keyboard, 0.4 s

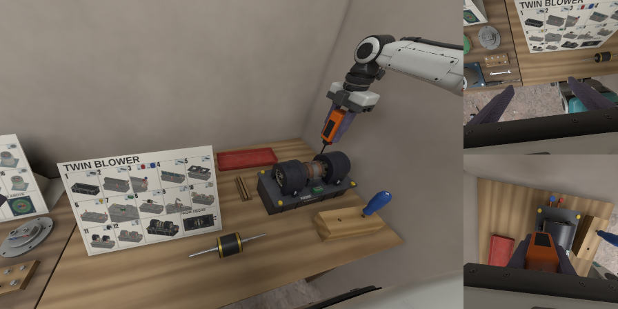R 360 322 466, 0 100 0, 27 0 -96, 42. L -375 174 87, 0 100 0, 97 0 25, 128. Base. Camera 562, 0 67 75, 100 0 0

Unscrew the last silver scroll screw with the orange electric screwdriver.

R> a1 s1 x10
